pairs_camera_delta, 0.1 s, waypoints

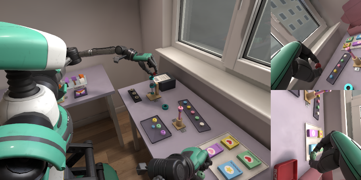R 209 270 458, 59 75 30, 36 -58 73, 11, tips 15 28 125, 15 63 126, 7 45 64, -10 42 57, -21 41 52. L 99 -93 758, 58 78 24, -67 30 67, 5, tips 15 -32 124, 16 -59 125, 7 -45 63, -10 -43 56, -22 -42 51. Base. Camera 603, -11 -81 -57

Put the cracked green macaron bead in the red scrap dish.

R: position x=+2 y=+55 z=-26 rotation rx=+0.1 ry=+1.1 rz=+1.3 grip=-11 thumb thumb_x=+0 thumb_y=+6 thumb_z=-1 index index_x=+1 index_y=-6 index_z=-1 middle middle_x=+0 middle_y=+0 middle_z=+1 ring ring_x=+0 ring_y=+0 ring_z=+1 little little_x=+0 little_y=+0 little_z=+0 | L: position x=+0 y=+0 z=+0 rotation rx=-0.1 ry=-0.6 rz=+0.0 grip=-5 thumb thumb_x=+1 thumb_y=-14 thumb_z=-4 index index_x=+2 index_y=+14 index_z=-4 middle middle_x=+0 middle_y=+0 middle_z=+0 ring ring_x=+0 ring_y=+0 ring_z=+0 little little_x=+1 little_y=+1 little_z=+1 | base forward=+0 left=+0 turn_left=+0.0
